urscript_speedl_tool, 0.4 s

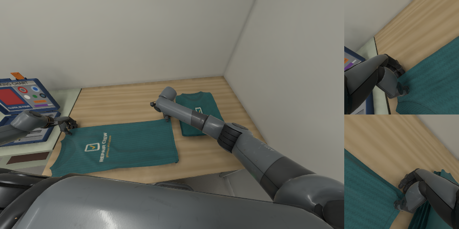R -38 640 431, 7 90 -42, -15 43 89, 37, tips 17 20 123, 26 74 124, 6 73 124, -15 73 121. L -627 641 340, 4 98 -21, 16 -22 -96, 36, tips 17 -20 124, 26 -73 125, 6 -73 124, -15 -73 121. Base. Head 7 54. Camera 1470, 0 81 58, 100 0 0

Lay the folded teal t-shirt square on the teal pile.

speedl(in_tool([-0.002, 0.035, -0.024, -0.11, 0.00, -0.02]), a=5) # right
rq_move(157) # right
set_thumb([0.000, 0.000, 0.000]) # right
set_index([0.000, 0.000, 0.000]) # right
set_middle([0.000, 0.000, 0.000]) # right
set_ring([0.000, 0.000, 0.000]) # right
speedl(in_tool([0.000, -0.037, -0.015, 0.10, -0.01, 0.00]), a=5) # left
rq_move(159) # left
set_thumb([0.000, 0.000, 0.000]) # left
set_index([0.000, 0.000, 0.000]) # left
set_middle([0.000, 0.000, 0.000]) # left
set_ring([0.000, 0.000, 0.000]) # left
set_base([0.000, 0.000, 0.000])
set_head([0.00, 0.00])
